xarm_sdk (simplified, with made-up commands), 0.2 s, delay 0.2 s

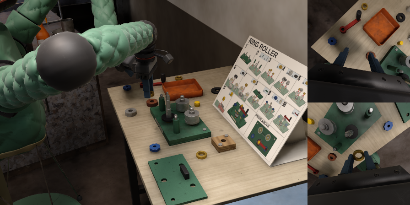R 545 -285 143, 0 0 -100, -53 -85 0, 32. L 559 -57 115, 47 23 -85, 45 -89 1, 59. Camera 254 -1399 700, 23 86 -46, 95 -30 -8
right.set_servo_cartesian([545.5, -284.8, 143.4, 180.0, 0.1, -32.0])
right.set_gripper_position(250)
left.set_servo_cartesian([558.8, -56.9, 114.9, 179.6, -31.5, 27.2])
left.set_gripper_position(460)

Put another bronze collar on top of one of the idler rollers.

right.set_servo_cartesian([638.2, -266.2, 165.5, 180.1, 0.1, -32.1])
right.set_gripper_position(0)
left.set_servo_cartesian([559.1, -57.6, 114.5, 179.7, -31.4, 27.2])
